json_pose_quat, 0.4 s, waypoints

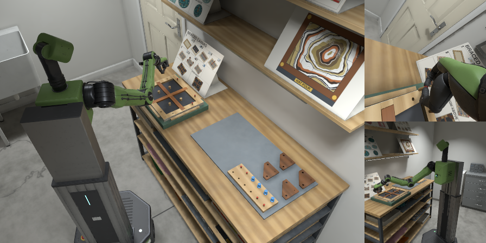R 653 -450 110, -1 -29 -96, 93 -35 9, 0, tips 17 36 106, 19 54 108, 6 45 63, -10 43 56. Base. Camera -1060 -476 1294, 72 -3 -70, -9 -99 -6
{"arm": {"position": [0.653, -0.450, 0.110], "rotation": [0.117, 0.816, 0.560, -0.089], "gripper": 0.000, "thumb": [0.017, 0.036, 0.106], "index": [0.019, 0.054, 0.108], "middle": [0.006, 0.045, 0.063], "ring": [-0.010, 0.043, 0.056]}, "base": [0.000, 0.000, 0.000]}

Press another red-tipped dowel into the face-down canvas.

{"arm": {"position": [0.642, -0.466, 0.087], "rotation": [0.121, 0.822, 0.548, -0.093], "thumb": [0.019, 0.043, 0.103], "index": [0.020, 0.048, 0.104]}}
